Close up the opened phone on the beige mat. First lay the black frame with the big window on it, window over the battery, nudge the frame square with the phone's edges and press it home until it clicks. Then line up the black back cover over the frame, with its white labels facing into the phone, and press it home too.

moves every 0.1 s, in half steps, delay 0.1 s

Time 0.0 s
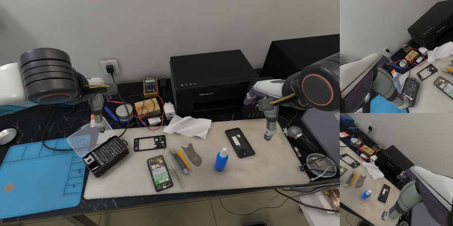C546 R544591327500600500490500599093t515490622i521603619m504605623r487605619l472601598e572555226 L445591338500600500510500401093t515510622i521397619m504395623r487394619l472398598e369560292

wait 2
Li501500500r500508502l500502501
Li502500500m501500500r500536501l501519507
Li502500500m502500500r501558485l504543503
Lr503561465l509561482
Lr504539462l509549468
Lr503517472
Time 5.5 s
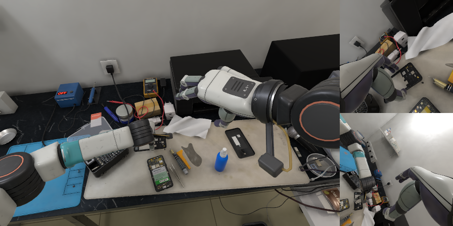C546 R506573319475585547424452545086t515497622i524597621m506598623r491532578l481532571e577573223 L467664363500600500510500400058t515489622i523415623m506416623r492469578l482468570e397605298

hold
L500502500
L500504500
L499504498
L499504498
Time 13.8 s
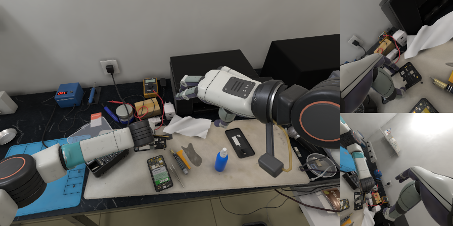C546 R506573319475585547424452545086t515497622i524597621m506598623r491532578l481532571e577573223 L467666363501600500510500400049t515484621i524419623m506419622r492470574l482469566e397606297

Lt501493499i499503500m500504500r500501496l501500497
Lt501492499i499503500r500501496l501500497
Lt501491498i499503500m500505499r500501496l501500497
Lt501490498i500504500m500506499r500501496l501500497
Lr500501496l501500497
Lr500500496l501500497
R497498499502498499500 L500498500
L500492500r500500497
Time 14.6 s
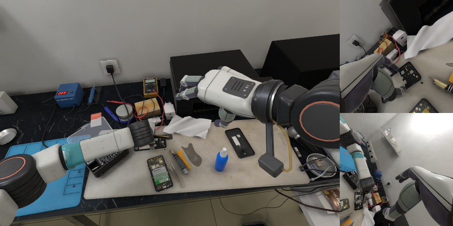C546 R506572319475585547424452545086t515497622i524597621m506598623r491532578l481532571e577573223 L467666363501600500510500400048t515483622i523421623m507419622r492472566l483469558e398606297

R495498498502496499500 L500482500499500498500
R492496496504494501500 L499474498497500497500
R490494497504494501500 L497462499493500492500
R490494497504494501500 L496448499489500487500
R488492496504492501500 L496436499482500481500
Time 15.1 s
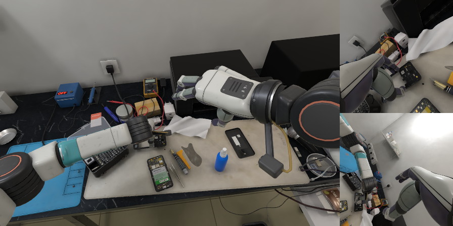C546 R505572319473583548422451540086t515497622i524597621m506598623r491532578l481532571e577574224 L467660363504600497510497401048t515483622i524421623m507419622r492472565l483469557e396604298

R487492494506490500500 L497430497479502478500
R485492495507490502500 L495426498478500474500e477472506
R483492495509490501500 L495424498475500473500
R481490494509488501500 L494426500475502473500
R481490494508486499500 L497430497477502472500
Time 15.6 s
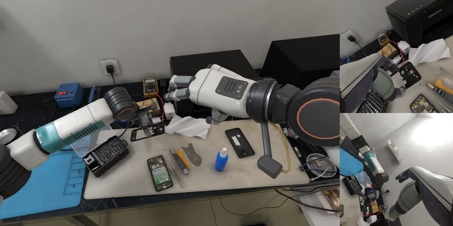C546 R501570318468580551420449530086t515497622i524597621m506598623r491532578l481532571e577575226 L467641362525594478507476403048t515483621i524421623m507419622r492472565l483469557e389598299

R481490494508486499500 L496436495475500473500
R481490494509488501500 L493444494476500475500
R481490494509488501500 L494452489476502475500
R481490494509486501500 L493460488475502473500
R482490496509486501500 L493468488475500473500
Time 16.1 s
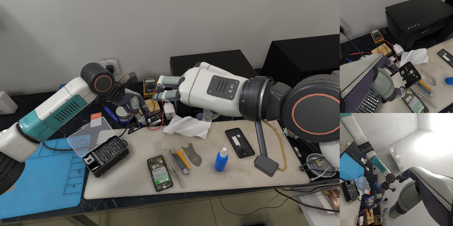C546 R495567316461575553417447514086t515497622i524597621m506598623r491532578l481532571e577578231 L466623359548576456495453412048t515483621i524421623m507419622r492472565l483469557e387596299

R482490496509486501500 L495470487477500472500
R481490494509486501500 L495468487477500472500
R481490494509488501500 L495470487475500473500
R481490494509488501500 L495470487476502475500
R481490494509488501500 L495470485476502475500
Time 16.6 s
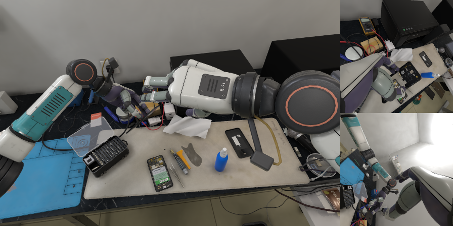C546 R489564315454570554416445499086t515497622i524597621m506598623r491532578l481532571e577580236 L466614355565550442481437425048t515483621i524421623m507419622r492472565l483469557e385599298

R480494499509488501500 L496470484475502473500
R479496501508488499500 L496470484475500473500e492514496
R480502503506490500500 L497470486477500472500
R479504506504492501500 L495470485477500472500
R477508508504494501500 L496470484475502473500
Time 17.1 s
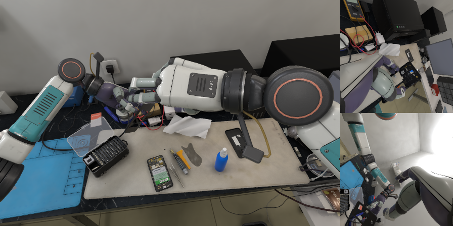C546 R484563315448566554417446486086t515497622i524597621m506598623r491532578l481532571e575583243 L465605351573518434463429440048t515483621i524421623m507419622r492472565l483469557e384604297

R476512511504494501500 L498470484475502473500
R477516513 L500472483475502473500
R478518515503496501500 L498472484476500475500
R476520517 L498470484476500475500
R479520518 L498470482477502472500
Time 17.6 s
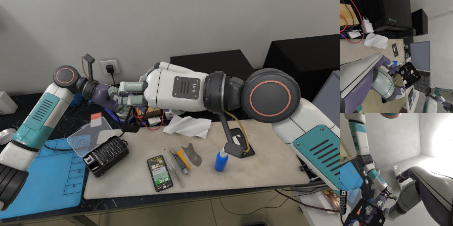C546 R478567318445564553418446481086t515497622i524597621m506598623r491532578l481532571e574585249 L464596347573487433446428455048t515483621i524421623m507419622r492472565l483469557e384610296

R481520518 L498470482477502472500
R482520515 L498470484475500473500
R484518514 L500470483475500473500
R485516512 L500470483477502472500
R489512510 L498474484480502475500
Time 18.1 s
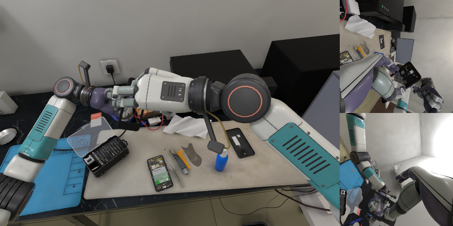C546 R472573324445564553418446481086t515497622i524597621m506598623r491532578l481532571e571589256 L464586343564452440427437473048t515483621i524421623m507419622r492472565l483469557e385622291

R490510508 L499478485482500481500
R491508505 L498484490486500486500
R495506504 L500488494492502490500e500510494
L501494496496502495500
R498500501
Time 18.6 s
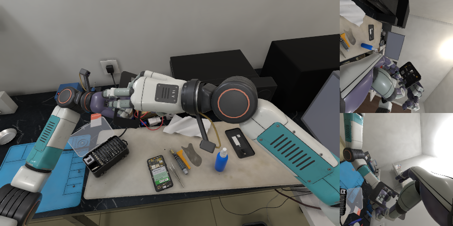C546 R470575326445564553418446481086t515497622i524597621m506598623r491532578l481532571e571590258 L463581340556436446419445480048t515483621i524421623m507419622r492472565l483469557e386627289

hold
hold
R496504501502500499500
R492510507
R487518511501502497500
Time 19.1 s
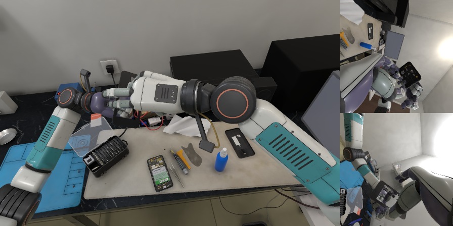C546 R470576326445564554418446480086t515497622i524597621m506598623r491532578l481532571e570591259 L463581340555436447418446481048t515483621i524421623m507419622r492472565l483469557e386627289

R484520514
R484520514501502497500
R486518514
R489512510
R494506507
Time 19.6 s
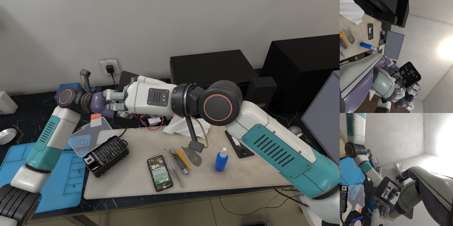C546 R466582330447565555417448481086t515497622i524597621m506598623r491532578l481532571e568593263 L463581340555436447418446481048t515483621i524421623m507419622r492472565l483469557e386627289

R497502503
hold
hold
Rt500501500i500498500m500498500
Rt500505500i500495501m500495500
Ri500497501
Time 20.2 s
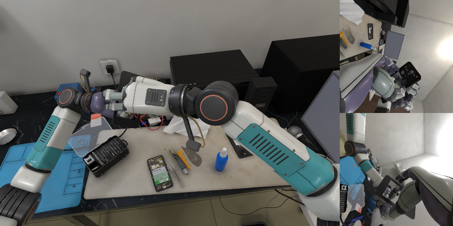C546 R465582331447565555417448481083t515498622i524595621m506596623r491532578l481532571e568593263 L463581340555436447418446481048t515483621i524421623m507419622r492472565l483469557e386627289

Rt500505500m500495500
Rt500504500i500496501m500495500
Rt500504500i500496501m500495500
Rt500504500i500495501m500495500
Rt500503500i500495500m500495500
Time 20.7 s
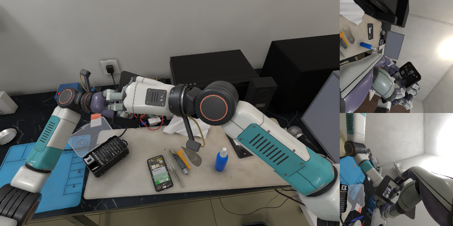C546 R465582331447565555417448481069t515505622i524590623m506589623r491532578l481532571e568593263 L463581340555436447418446481048t515483621i524421623m507419622r492472565l483469557e386627289

R499500498t500503500m500495500
Rt500503500i500496500m500495500
Rt500499500i500494500m501500500
Rt500503500i500496501m500498500
Rt500510499i500495500m500495499r500499496l501500497
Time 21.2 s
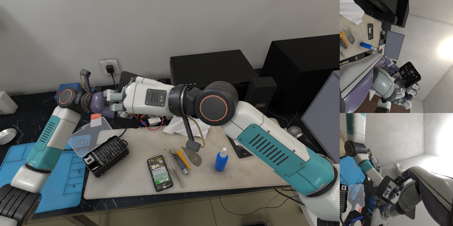C546 R465582331447565555417448481064t515506622i524585623m506586623r491532578l481532571e568593263 L463581340555436447418446481048t514482621i524421623m507418622r492472565l483469557e386627289

Rt501516499i499493500m500492499l502499496
Ri499492500m500492499r500499496
Rt501516499i499490500m500490499r500499496l502500496
Rr500499496l502500496
Rr500499496
Rt501516498r500499496l501499496
hold
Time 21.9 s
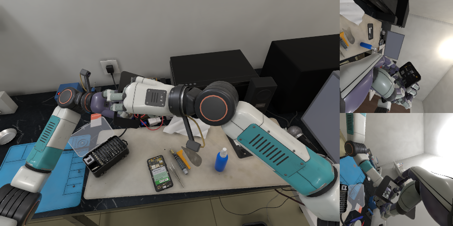C546 R465582331447565555417448481062t515508622i523584623m506585623r492529571l483531562e568593263 L463581340555436447418446481048t515482621i524421623m507418622r492472565l483469557e386627289

Rr500499496l500499496 Lt501495499i500501500m499503499r499499502l500500502
Rr500499496l500500497 Lt501504500i500496500m499498500r499499506l500499508
Lt500510501i500492500m500494501r499497512l500500509
Rr500500496l501501498 Lt500511501i500491500m500494501l499499510
Li500495499
Lt500503500i500499500m500497500r500499502l499499505
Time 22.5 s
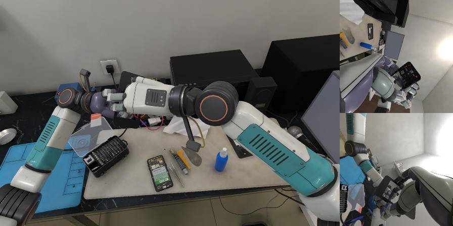C546 R465582331447565555417448481061t515508622i524584623m506585623r492528565l483531557e568593263 L463581340555436447418446481065t515492622i524412623m506413623r491469577l482469568e386627289

Rr500500497 Lm500499500r500500501
hold
R504496494 L497502503
R509494490499500498500 L492508507l501499500
R510500492495498493500 L487514511
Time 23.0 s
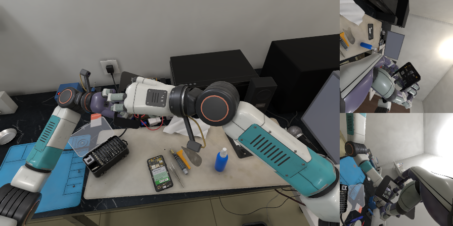C546 R466582330447565555417448481061t515508622i523584623m506585623r492528564l484531556e568593262 L462582341555436447418446481066t515493622i524413623m506412623r491469578l482468571e386627289

R509510495492496490500e502490499 L481520518
R506526498488494485500 L476526522
R504538501487492481500 L472530523
R500554506484490478500 L465530526
R496564512480488475500 L456528527
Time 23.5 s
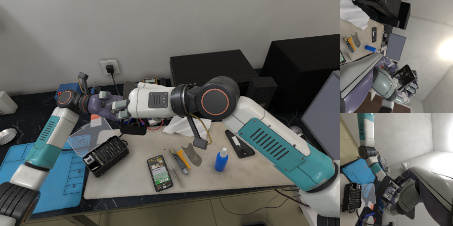C546 R468591330455578543411459481061t515508622i523584623m506585623r492528564l484531556e566593266 L455589347555436447418446481066t515493622i524413623m506412623r491469578l482468570e385625290

R492566514480488473500 L450524520
R492566514482490475500 L448518515
R494568513482490475500 L446512509
R494568513480490473500e468504541 L442506504
R492568514480490473500 L435498498
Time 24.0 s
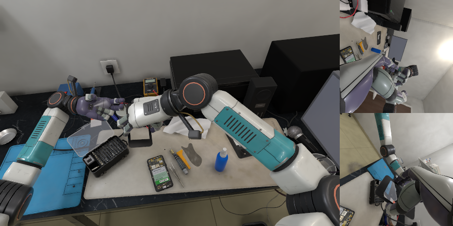C546 R467611333472593523405477477061t515508622i523584623m506585623r492528564l484531556e558596278 L441594351555436447418446481066t515493622i524413623m506412623r491469578l482468570e380623290

R492566514482490475500 L433492492
R492566514482490475500 L440492492
R492564514483490476500 L447492494
R493558511485490478500 L456494495
R495548508489492481500 L466494493
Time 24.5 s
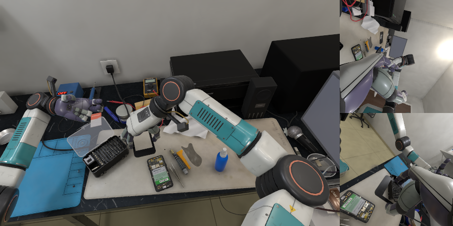C546 R466629336493600505405495470061t515508622i523584623m506585623r492528564l484531556e547599289 L425592349555436447418445481066t515493622i524413623m506412623r491469578l482468570e372623288

R496532506491494488500 L475496496
R499520503495498491500 L482496498
R500510500 L490496497
R500504500499500498500
hold
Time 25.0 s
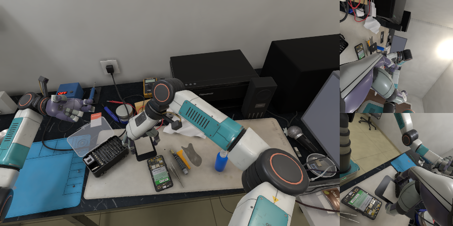C546 R465634337500600500405500468061t515508622i523584623m506585623r492528564l484531556e543600292 L421592349555436447418446481066t515493622i524413623m506412623r491469578l482468570e370622288

L500500500
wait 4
R499498498
hold
hold
R506506493
R512516487
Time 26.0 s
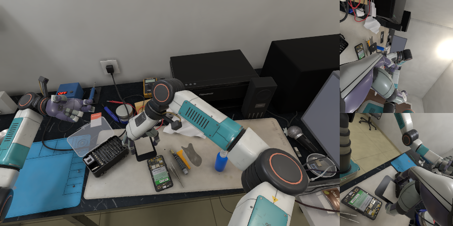C546 R466635336500600500405500468061t515508622i523584623m506585623r492528564l484531556e543600291 L421592349555436447418446481066t515493622i524413623m506412623r491469578l482468570e370622288

R521530477e523504481
R528540471499500498500
R534552464
R536560464
R531560469
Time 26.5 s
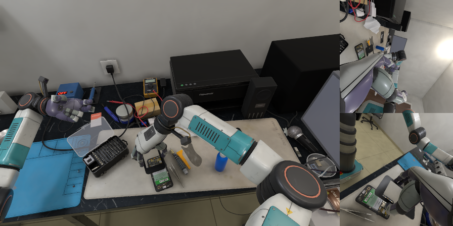C546 R473647328501600500405501468061t515508622i523584623m506585623r492528564l484531556e551604283 L421592349555436447418446481066t515493622i524413623m506412623r491469578l482468570e370622288

R521554475499500498500
R512546485
R508536493
R503522497
R501512497
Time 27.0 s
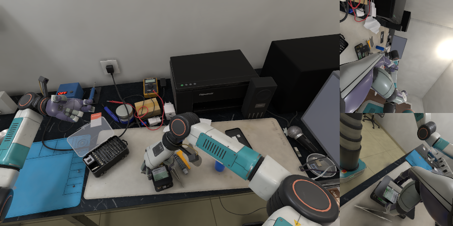C546 R477659325502600500405501468061t515508622i523584623m506585623r492528564l484531556e554607279 L421592349555436447418446481066t515493622i524413623m506412623r491469578l482468570e370622288

R500506500
R500502500
hold
hold
R500508500
R501516502
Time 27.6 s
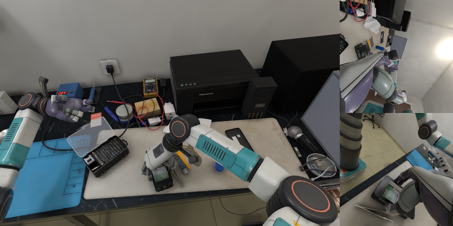C546 R477660325502600499405501468061t515508622i523584623m506585623r492528564l484531556e554608279 L421592349555436447418446481066t515493622i524413623m506412623r491469578l482468570e370622288

R501518502
R500518500
R499516498e500500500
R499512498
R500506500
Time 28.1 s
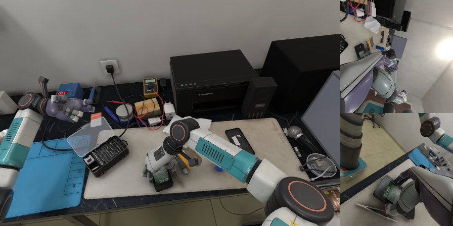C546 R477665325502600499405501468061t515508622i523584623m506585623r492528564l484531556e553609279 L421592349555436447418446481066t515493622i524413623m506412623r491469578l482468570e370622288

R500506500
R500504500
R499502498
hold
Ri501491500m499491499l500500501
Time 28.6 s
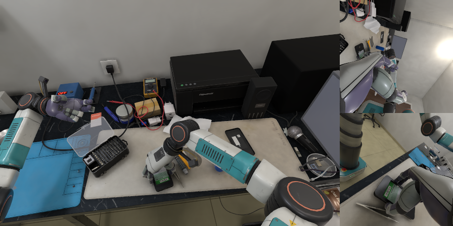C546 R477666325502600500405501468061t515508622i524584623m506585623r492528564l483531556e553609279 L421592349555436447418446481066t515493622i524413623m506412623r491469578l482468570e370622288

R500500500
hold
Rt501512499i500493500m499493499
Rt500504500i499498500m500498500r500500499
Rt500499500i499500500m500501500r500500501l501500500
Ri500501500r500500501l501500500
Rt500499500m500501500r499500500l501500500
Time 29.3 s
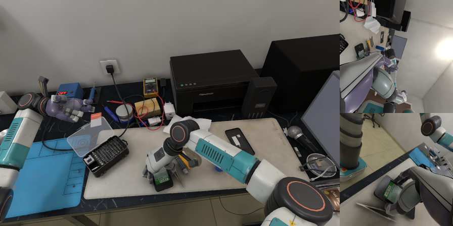C546 R477666325502600499405501468064t515507623i524586623m506586623r492528565l483531556e553610279 L421592349555436447418446481066t515493622i524413623m506412623r491469578l482468570e370622288

Rt500499500i500501500m500501500r500500499l499500500
Rt500497500i500503500m500503500l499500500
Rt500496500i500505500m500505500r500500503l500499504
Rt500497500l500500508
Rt500500499i499502500m500502500r499502509l500500508
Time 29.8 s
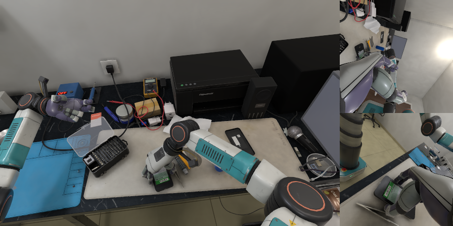C546 R477666325502600499405501468072t515503623i525590623m506590623r492528566l483530558e553610279 L421592349555436447418446481066t515493622i524413623m506412623r491469578l482468570e370622288

Rl500501508
R499490498r500501505l500501505
R500482500t500502500i500498500m500499500r500502505l500502507
R499480504501500502500t500505501i500495501m500495500
R497486510t500508501i500492501m500492500
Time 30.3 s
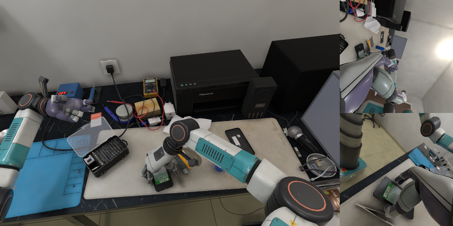C546 R477664325502600500405501468071t515504622i524590623m506591623r492531576l482532569e553609279 L421592349555436447418446481066t515493622i524413623m506412623r491469578l482468570e370622288

R495492515t499510500i500490500m500490500
R494496517501498502500t499509500i500490500m501490500
R494498517t500507500m501495500
R497498514501500502500t500505500i500499500m500496500
R496498508t500499500i500499500
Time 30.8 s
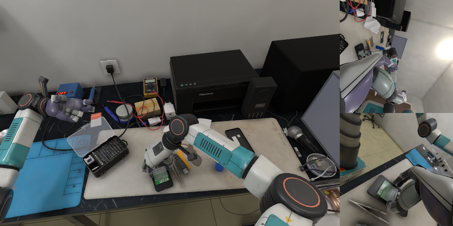C546 R475662330500600500406500467046t515517622i524577623m507578623r492532578l482532570e551609282 L421592349555436447418446481066t515493622i524413623m506412623r491469578l482468570e370622288

R499500503t500499499i500496499m500496499r500499499l500500499
Rt500497500i500499500m500499500r500499500l500500501
R501502497t500501500
R501502497t500503500i500499500m500499500l501500500
R499502498t500503500i500501500m500501500
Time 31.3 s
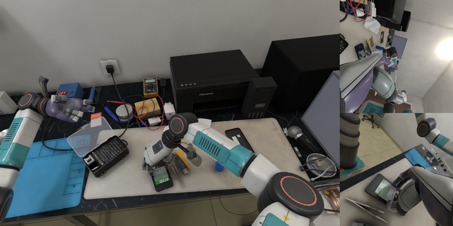C546 R475663330500600500406500467045t515516622i524576623m506576623r492531579l482532571e550610282 L421592349555436447418446481066t515493622i524413623m506412623r491469578l482468570e370622288

R500504500
R500504500i500501500l500500501
hold
hold
R499500498
R499506498
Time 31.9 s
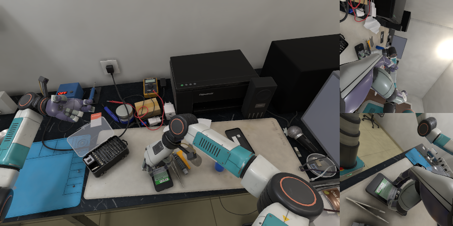C546 R475664330500600500406500467043t515519622i524576623m506577623r492531579l482532571e550610282 L421592349555436447418446481066t515493622i524413623m506412623r491469578l482468570e370622288

R500510500
R500516500
R502520499
R501524497
R501526497
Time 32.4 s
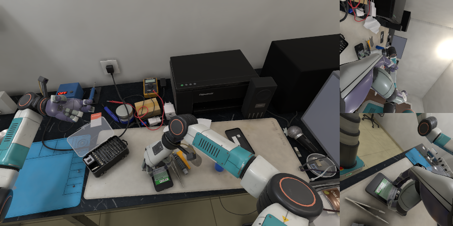C546 R475664330499600501406500467043t515518622i524576623m507576622r492531579l482532571e550610282 L421592348555436447418446481066t515493622i524413623m506412623r491469578l482468570e370622288

hold
R502526499
Rt500504500i500498500m500499500r500500499l500501500
Rt500510499i500495500m499496500r500499497l501500497
Rt501516497i499492499m499493499r500499496l502499496
Rr500499496l502499496
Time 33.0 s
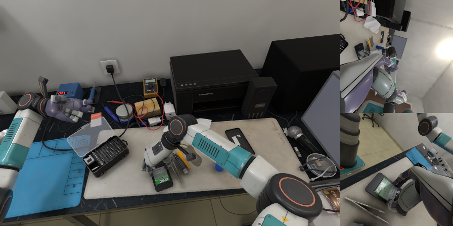C546 R475664330500600501406500467042t516518621i524575623m506575622r492530576l482532568e550610282 L421592348555436447418446481066t515493622i524413623m506412623r491469578l482468570e370622288

R503524497i499493499r500499497 Lt500502500i500497500m500498500
R503512497497504503500t500509499i499497500m500502500r500500499l501500500 L501500502500498500500t500506500i500494499m500495500
R506492500498508505500t499492502i500506500m500511501r500501501l500501502 Lt500509500i500491498m500491500
R511464500496514508500t499481503i500511500m500516502r499501503 L503500501t500510500i500491498m500490500
R511436502498520511500t499482502i501511500m500513501l500500502 L504498501501500502500
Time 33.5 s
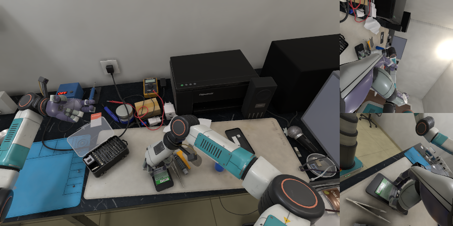C546 R476662330497600499404496473044t515520622i523580623m506579622r492531576l483532567e552610280 L421592349556436447418446480083t515501622i524404621m506403623r491469578l482468570e370623287

R513414506497524514500i500506500l500501502 L504500499
R515402505495526515500i500502500l499501502 L502502499499500503500
R519402506493528515500l499501502e531462474 L503502501
R524408506494528517500 L504502501499498503500
R534424511492526520500 L504502501
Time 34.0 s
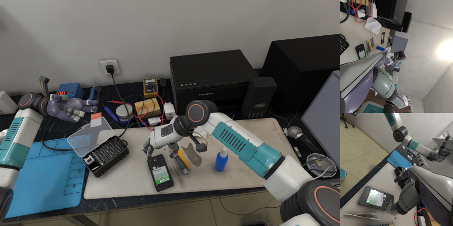C546 R480637332482598497402482498061t515509622i524586623m506586623r491531578l482532570e560601273 L422592349557437448420444480089t515505622i524401621m506400623r491469578l482468570e370622288

R543446514491524522500 L504502501
R558468519492522524500l501500501 L505502502501498502500
R568486522491522527500 L507502502499498504500
R568498522490522525500 L505502502
R561502520488522519500 L505502502499498503500
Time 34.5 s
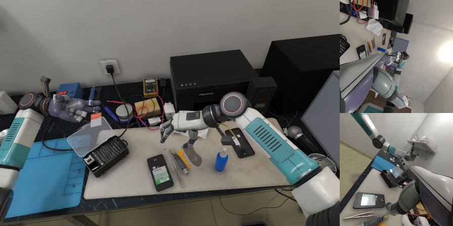C546 R495628337459591495410461521062t515509622i524586623m506586623r491531578l482532570e567600263 L424593350559438449421442479089t515505622i524401621m506400623r491469578l482468570e370622288

R551502518486526514500 L507502502499498504500
R542502515484528508500 L506504500499498504500
R533502509482530504500 L506502500499498504500e492498501
R529500509483530500500 L507504502
R524500508483530500500 L508502504499498503500
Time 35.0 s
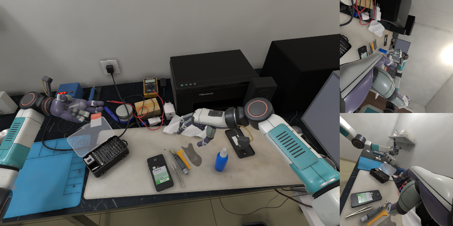C546 R506629341451587494423460549062t515509622i524586623m506586623r491531578l482532570e570598257 L426594351562440450424439478089t515505622i524401621m506400623r491469578l482468570e369622288

R524500508483532500500 L510506503498498505500
R524500506480532499500 L508504504499498504500
R524500506480532499500 L508504504499496504500
R526500507483532500500 L510504503498496505500
R526500507483532500500 L510504503498498505500
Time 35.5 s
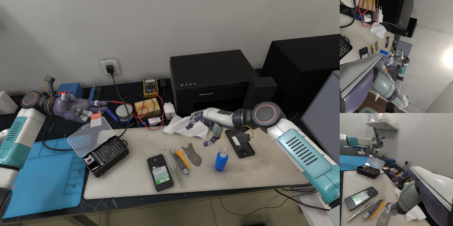C546 R512629343450586493442472576062t515509622i524586623m506586623r491531578l482532570e573594251 L428596352566442453427436478089t515505622i524401621m506400623r491469578l482468570e369622287

R526498507483532500500 L510504503500498506500
R524500508483530500500 L512506504500498506500
R524500508482530498500 L512506504498496505500
R524500508480532499500 L512504504498496505500
R524500508482532498500 L510504503500498506500
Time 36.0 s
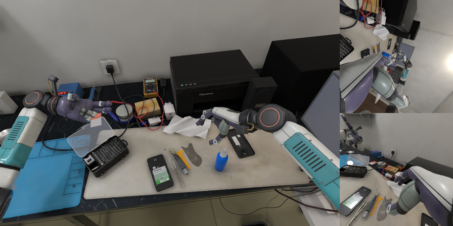C546 R519629346448585493467487594062t515509622i524586623m506586623r491531578l482532570e574591248 L432597353570445455431432477089t515505622i524401621m506400623r491469578l482468570e369622288

R526498507484532497500 L510504503500498506500
R526498507482532496500 L510506505498496505500
R524500508482532496500 L510506503498496505500
R522500509482530496500 L511506502498498507500
R522500507483528495500 L511504502500498506500
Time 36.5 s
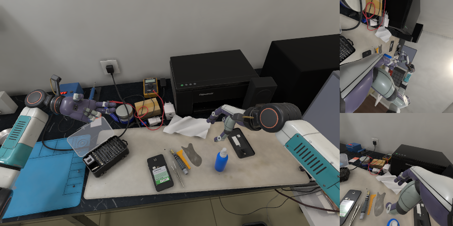C546 R526629348449586494496504600062t515509622i524586623m506586623r491531578l482532570e574589248 L435599354574448457436427476089t515505622i524401621m506400623r491469578l482468570e370622288

R515498505490518497500 L507500502
hold
hold
R499500498500500500500 L500500500
hold
R502498499497502499500 L500498500498500501500
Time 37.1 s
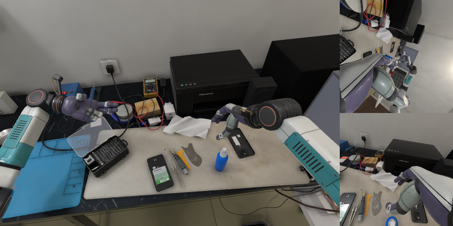C546 R528629349450586495504509600062t515509622i524586623m506586623r491531578l482532570e574589248 L436600355575449458437427475089t515505622i524401621m506400623r491469578l482468570e370621288

R509494501493514498500 L504500501499498503500
R516488503488526496500 L510504503499498504500
R521490505483530495500 L510506503498498505500
R522496509482532496500 L510504505498496507500
R525500510482532496500e495496517 L512506504500496506500
